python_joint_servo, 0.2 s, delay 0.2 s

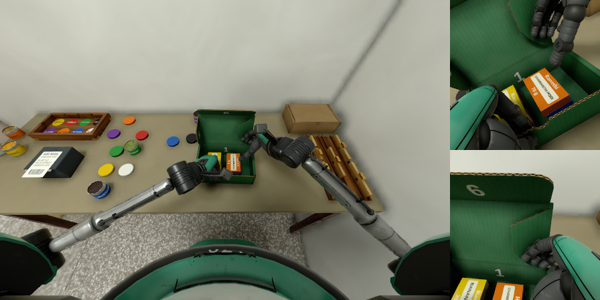R joints 10 37 -30 126 21 -60 72, 447 -69 909, 12 59 -80, 98 -21 -1, 78, tips 15 -1 124, 21 90 126, 3 94 125, -13 95 122, -26 92 108. L joints 18 39 -54 127 8 -69 65, 369 26 840, -1 -26 -97, -100 9 -2, 0, tips 16 -36 123, 20 -48 124, 5 -48 123, -13 -47 122, -27 -49 110. Torso joints 299. Base. Head 0 49. Camera 106 -1 1346, 60 0 -80, 0 -100 0
right.servo_j([0.173, 0.653, -0.520, 2.196, 0.363, -1.039, 1.257])
right.gripper.move(0.078)
right.move_thumb(0.015, -0.001, 0.124)
right.move_index(0.021, 0.090, 0.126)
right.move_middle(0.003, 0.094, 0.125)
right.move_ring(-0.013, 0.095, 0.122)
right.move_little(-0.026, 0.092, 0.108)
left.servo_j([0.315, 0.676, -0.935, 2.211, 0.147, -1.202, 1.139])
left.gripper.move(0.000)
left.move_thumb(0.016, -0.036, 0.123)
left.move_index(0.020, -0.048, 0.124)
left.move_middle(0.005, -0.048, 0.123)
left.move_ring(-0.013, -0.047, 0.122)
left.move_little(-0.027, -0.049, 0.110)
torso.move(0.299)
base.move(0.000, 0.000, 0.000)
head.move(0.000, 0.854)

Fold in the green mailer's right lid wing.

right.servo_j([0.207, 0.609, -0.541, 2.171, 0.322, -1.080, 1.268])
right.gripper.move(0.079)
right.move_thumb(0.015, 0.000, 0.124)
right.move_index(0.023, 0.094, 0.125)
right.move_middle(0.004, 0.095, 0.125)
right.move_ring(-0.013, 0.094, 0.122)
right.move_little(-0.027, 0.095, 0.107)
left.servo_j([0.306, 0.678, -0.941, 2.194, 0.140, -1.192, 1.142])
left.move_thumb(0.018, -0.059, 0.113)
left.move_index(0.019, -0.032, 0.117)
left.move_middle(0.005, -0.045, 0.121)
left.move_ring(-0.012, -0.043, 0.119)
head.move(-0.003, 0.854)
